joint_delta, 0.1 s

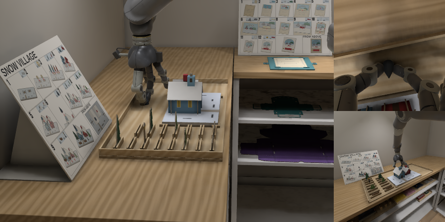R joints -10 67 -38 72 -123 -64 -87, 717 -141 35, -2 -4 -100, -31 -95 5, 15, tips 0 -22 175, 30 115 165, 0 16 177, -30 115 164. Torso joints 799. Base. Camera 524 1552 531, 7 -95 -31, -100 -7 -2

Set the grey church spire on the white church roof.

R496488494506500490521485t500529486i500494504m500459475r500492505 B500500500
